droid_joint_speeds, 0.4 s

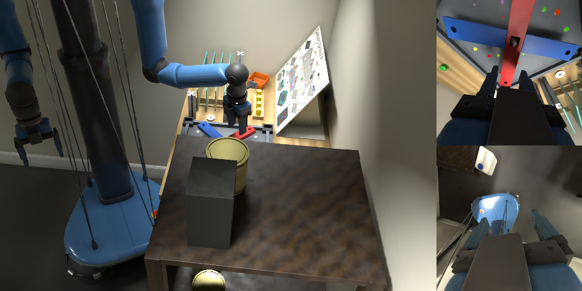R joints 0 -39 142 0 -95 0, 233 -215 138, 14 0 -99, 0 -100 0, 94. L joints 38 -6 117 -4 -109 -115, 320 422 122, -1 8 -100, -97 -25 -1, 47. Torso joints 766. Base. Camera 1264 -96 1043, -66 31 -69, 41 91 2

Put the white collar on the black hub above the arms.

[-0.01, 0.00, 0.00, 0.00, 0.00, 0.01, 0.00, -0.32, -0.03, 0.25, -0.55, -0.08, 0.09, 0.54, 0.000, 0.000, 0.000, 0.000]
